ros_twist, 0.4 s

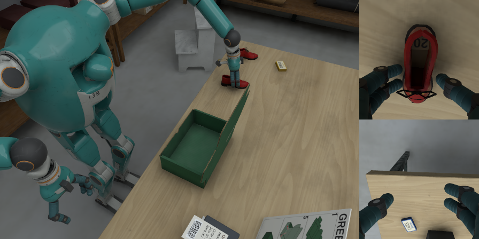R 363 -397 970, 16 1 -99, -9 100 0, 72, tips 0 -45 146, 12 43 147, -12 43 147. L 550 470 827, 19 7 -98, -34 94 0, 46, tips 0 32 145, 12 -31 147, -12 -31 147. Base. Camera 769 -534 1674, -31 58 -75, 89 45 -1

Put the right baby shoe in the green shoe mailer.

right_twist: {linear: {x: 0.000, y: 0.000, z: 0.000}, angular: {x: 0.00, y: 0.00, z: 0.00}}
right_gripper: {position: 0.072}
right_thumb: {thumb_x: 0.000, thumb_y: 0.000, thumb_z: 0.000}
right_index: {index_x: 0.000, index_y: 0.000, index_z: 0.000}
right_middle: {middle_x: 0.000, middle_y: 0.000, middle_z: 0.000}
left_twist: {linear: {x: 0.000, y: 0.000, z: 0.000}, angular: {x: 0.00, y: 0.00, z: 0.00}}
left_gripper: {position: 0.032}
left_thumb: {thumb_x: 0.000, thumb_y: -0.015, thumb_z: 0.000}
left_index: {index_x: 0.000, index_y: 0.014, index_z: 0.000}
left_middle: {middle_x: 0.000, middle_y: 0.014, middle_z: 0.000}
cmd_vel: {linear: {x: 0.000, y: 0.000}, angular: {z: 0.000}}
